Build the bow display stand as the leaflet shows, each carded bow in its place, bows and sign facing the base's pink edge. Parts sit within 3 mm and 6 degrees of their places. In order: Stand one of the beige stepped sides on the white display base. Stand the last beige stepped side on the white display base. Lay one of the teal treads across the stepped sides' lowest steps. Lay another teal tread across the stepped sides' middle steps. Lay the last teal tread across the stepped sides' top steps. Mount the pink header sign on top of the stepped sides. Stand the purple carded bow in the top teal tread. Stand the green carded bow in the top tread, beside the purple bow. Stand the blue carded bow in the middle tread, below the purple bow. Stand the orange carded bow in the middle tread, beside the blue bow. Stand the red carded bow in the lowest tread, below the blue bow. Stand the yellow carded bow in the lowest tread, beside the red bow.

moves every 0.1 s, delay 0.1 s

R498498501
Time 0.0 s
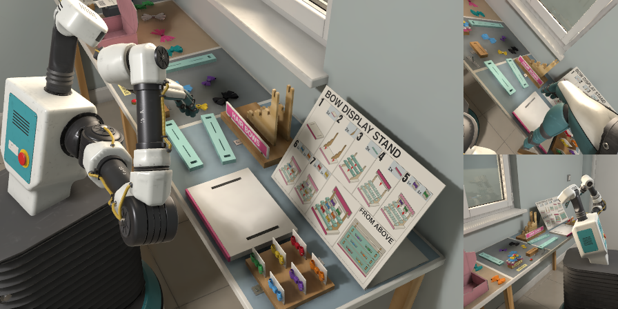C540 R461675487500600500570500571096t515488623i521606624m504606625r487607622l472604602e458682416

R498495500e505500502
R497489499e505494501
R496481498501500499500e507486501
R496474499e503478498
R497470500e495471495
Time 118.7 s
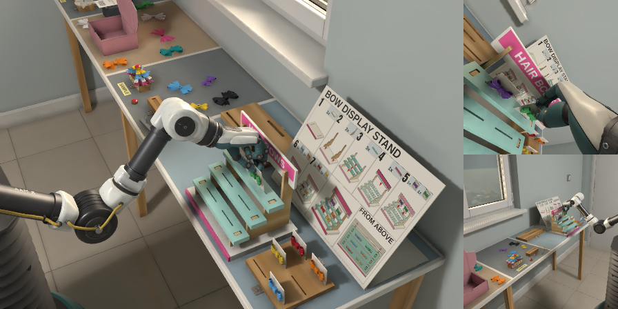C540 R513698471540590481584472547000t515541624i524554625m507554625r490542556l478542551e419713447

R501501501
R500501501
R500501501
R500501501
R500501501
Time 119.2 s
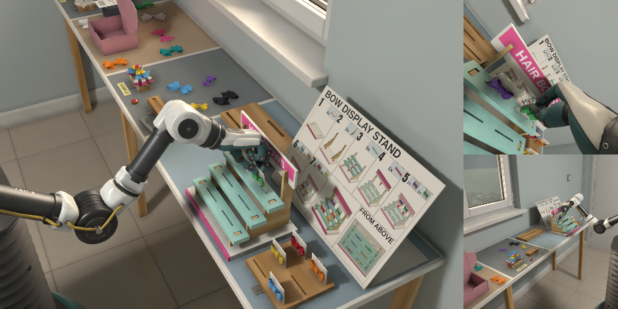C540 R514700472540590481584472547000t515541624i524554625m507554625r490542556l478542551e420713447

R501502502
R503502503
R505503504
hold
hold
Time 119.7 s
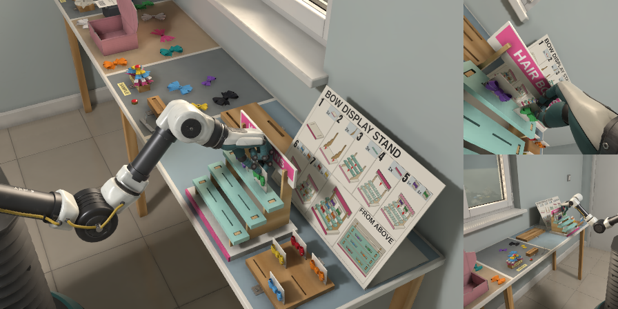C540 R516700473541589481584472547000t515542624i524554625m507555625r490542556l478542551e420713447

Rt503510497m499492496r500501500
hold
R499502501
R498497500
R496493499
R492492497
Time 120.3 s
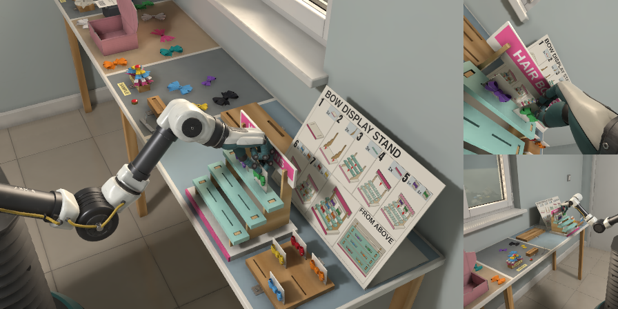C540 R516699473540590481584472547000t515541624i524554625m507554625r490543556l478542551e420712448

R488492496m499494497
R487494495
R489496495
R493497497
hold
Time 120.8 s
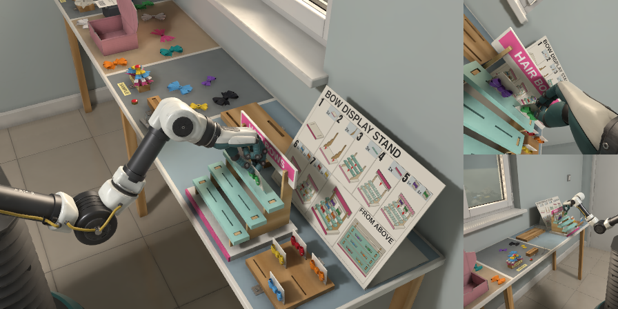C540 R511697470540590481584472547000t516541624i524554625m506554625r490543556l478542551e419714446

hold
hold
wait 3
R501499501497500501500
R503500503494500502500
R504500504
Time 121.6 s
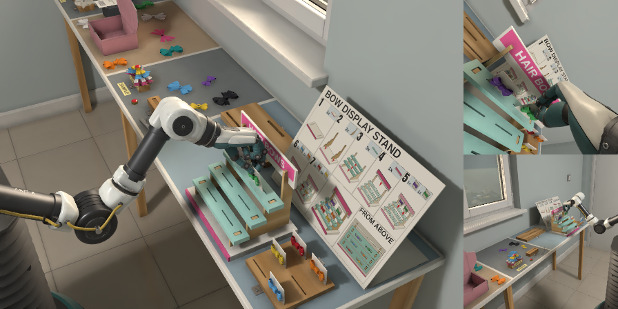C540 R512697470539589479584474548000t516541624i524554625m506554625r490543556l478542551e419714447

R503500503498499501500
R502500501
R501500501
R501501501
R500502502
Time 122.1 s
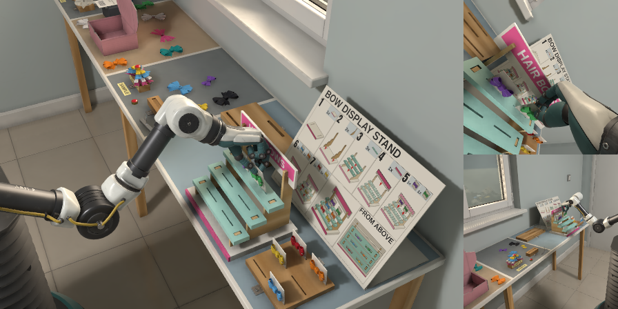C540 R514699471538589476584477549000t516541624i524554625m506554625r490543556l478542551e420712449

R500502501i498494497m500495498
R500501501
R501500501
R501500501
R503500502
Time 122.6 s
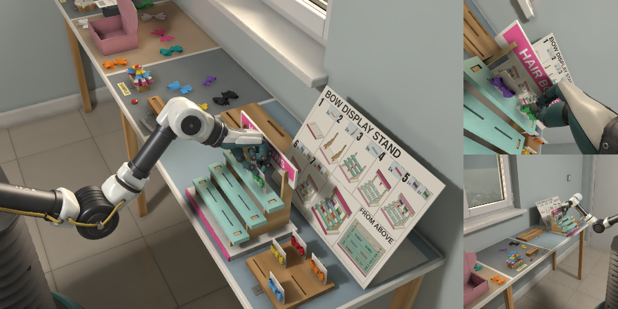C540 R515700472538589476584477549000t515541624i523554625m507554625r490543556l478542551e420712449

R504499503
R503499503
R500498502
hold
hold
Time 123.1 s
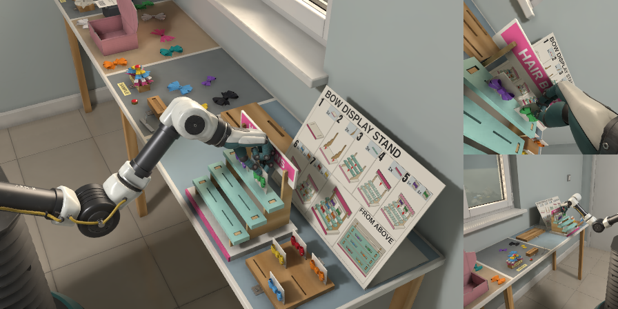C540 R516701473538589476584477549000t515541624i523554625m507554625r490543556l478542551e421711449

R498500498502500500500
R497501496503500501500t501508498i499496499m499495498
R497502495503500502500t500503499i500499499m500498499
R498501497503500501500t500499500i500501500m500501500
R499501499t500497500i500503500m500503500
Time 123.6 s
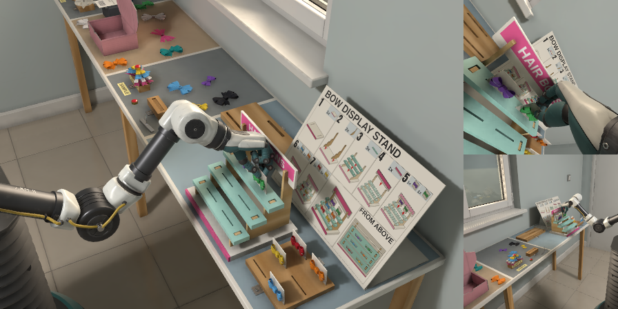C540 R516702472537591480584477548000t515541625i523555625m506555626r490543556l478542551e421712447

Rt500495500i500505500m500505500
R498499500t500492500i500506500m500506500r500498503l500498504
Rt500494500i500503500m500503500r500499503l500499503
Rt500497500r500498507l501498506
Rr500500504l500500503
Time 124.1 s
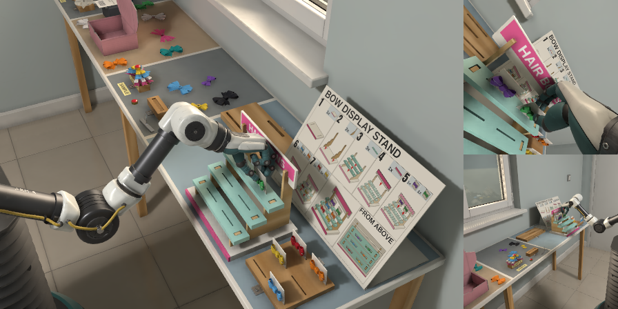C540 R516703471537591481584476548013t515533625i523561625m506561625r490542559l478541554e421712446

Rr500500504l500500503
Rr500500502l500500502
R498496500r500500502
R496489499
R494481497r500499501l501500501
R491476493r500499501
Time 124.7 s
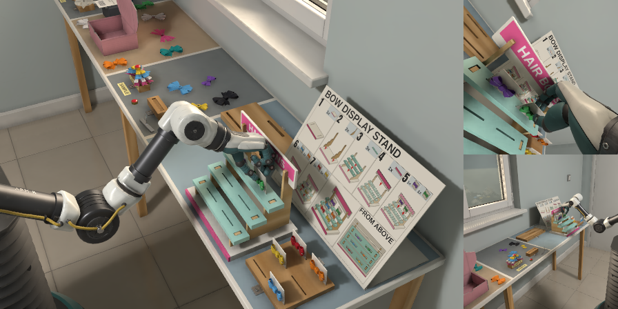C540 R515701471537591481584476548012t515533625i523560625m506561625r490541565l478540558e421712446

R491477487l500499501
R495488478500501501500r500500501l500499501
R501503470
R505513461
R507516454501500501500
